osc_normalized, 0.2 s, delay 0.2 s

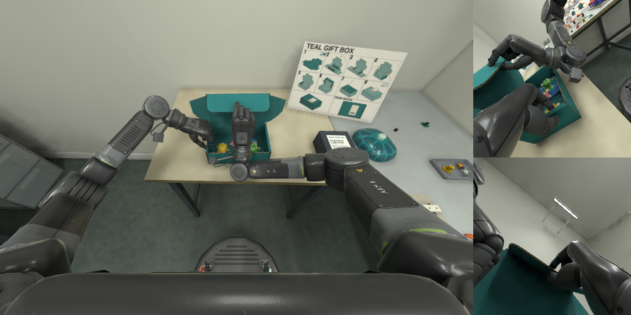R 548 -2 212, 98 1 19, -19 0 98, 0, tips 16 42 123, 17 54 125, 7 45 63, -10 43 56, -22 42 51. L 486 115 68, 1 -17 -98, -4 98 -17, 0, tips 16 -37 123, 17 -55 125, 7 -45 63, -10 -43 56, -22 -42 51. Base. Head 0 52. Camera 92 1 556, 57 0 -82, 0 -100 0

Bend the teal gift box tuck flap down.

[-0.051, 0.005, 0.063, -0.004, 0.119, -0.004, 1.00, 0.003, -0.007, 0.002, 0.002, 0.011, 0.002, 0.000, 0.000, 0.000, 0.000, 0.000, 0.000, 0.000, 0.000, 0.000, 0.000, 0.004, 0.018, 0.000, 0.000, 0.000, 0.96, -0.002, 0.013, 0.000, -0.001, -0.019, 0.000, 0.000, 0.000, 0.000, 0.000, 0.000, 0.000, 0.000, 0.000, 0.000, 0.000, 0.000, 0.000, 0.000, 0.000]
